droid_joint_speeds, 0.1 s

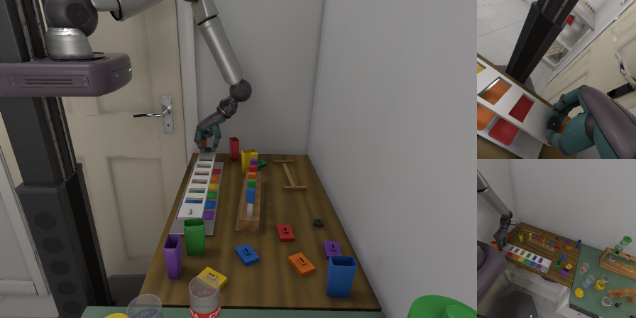R joints -36 75 -19 86 -140 -64 -3, 377 165 70, 0 0 -100, -100 6 0, 17, tips 15 31 124, 24 63 125, 6 63 125, -10 40 59, -21 40 53. Torso joints 947. Camera 438 -843 493, 4 91 -42, 100 -4 1

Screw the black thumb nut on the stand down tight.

[0.49, -0.15, 0.17, 0.48, 1.09, 0.39, 0.46, 0.97, 0.000, 0.000, 0.000, 0.000, 0.000, 0.000, 0.000, 0.000, 0.000, 0.000, 0.000, 0.000, -0.003, 0.004, -0.009, 0.000]
